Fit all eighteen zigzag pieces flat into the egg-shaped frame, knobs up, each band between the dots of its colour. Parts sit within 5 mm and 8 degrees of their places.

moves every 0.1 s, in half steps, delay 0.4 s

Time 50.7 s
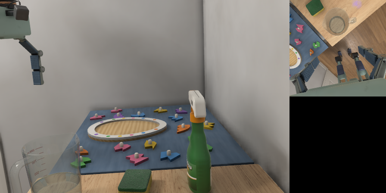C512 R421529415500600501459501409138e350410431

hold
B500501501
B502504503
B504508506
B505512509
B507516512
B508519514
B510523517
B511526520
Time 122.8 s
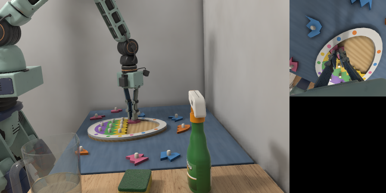C512 R480584545500600501577501436012e441439523

hold
R500500500500500500500
hold
hold
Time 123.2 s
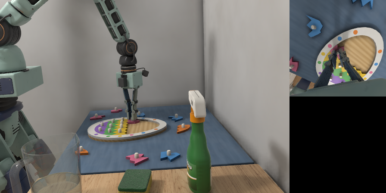C512 R480584545500600501577501437014e441438523

hold
R500478500
R499460496500502500500
R501464470500508500500
R504480436500516500500
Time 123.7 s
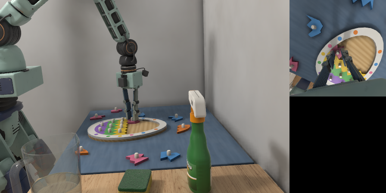C512 R480584545500600501577501437025e441438523

R507492400500524500500
R509498376500530500500
R508500366500534500500
R506500363500536500500
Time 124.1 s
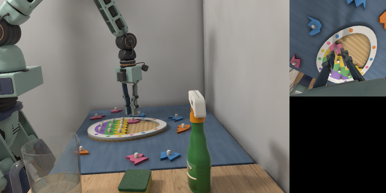C512 R480577538500600501573500432025e437433518

R508500366500534500500
R508500366500534500500e485516425
R508500368500532500500
R508500364498534500500
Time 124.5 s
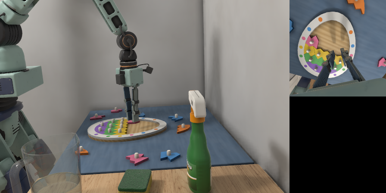C512 R482577510500600501554500416025e435434503

R508500364498534500500
R507502372500532500500
R507514390500528500500
R506522420498520500500
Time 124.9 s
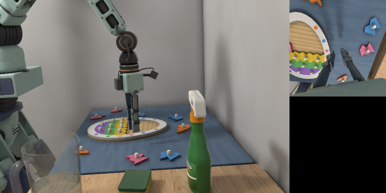C512 R485577480500600501531501405025e432438487

R504516460498510500500
R500506488
hold
hold
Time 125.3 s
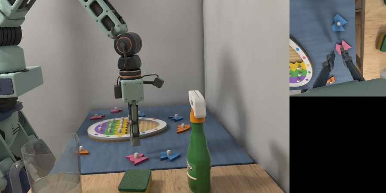C512 R487580457500600502511502401025e431445476

R500512500
R500524500
R502526500
R502522500
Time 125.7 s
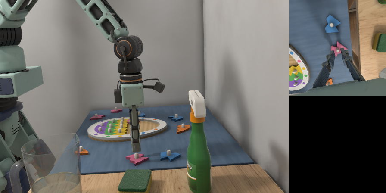C512 R487580455500600501510501400025e431446476

R500514500
R500506500500500500475
hold
hold
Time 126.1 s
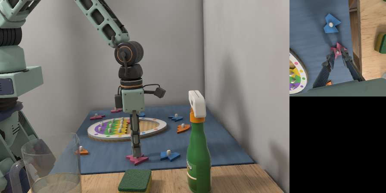C512 R487586455500600501510501400025e433449475

hold
hold
hold
R500496500
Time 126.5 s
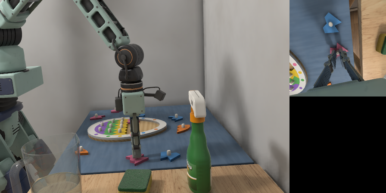C512 R487586455500600501510501400012e433450475

R500472500
R499446506
R498442528500506500500
R496456554500510500500
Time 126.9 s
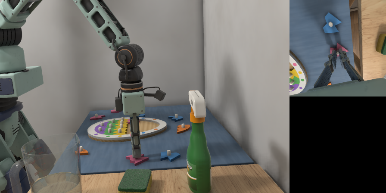C512 R487586455500600501510501400012e433450475

R495476584500514500500
R494492604500518500500
R493500614500520502500
R493500616500522502500
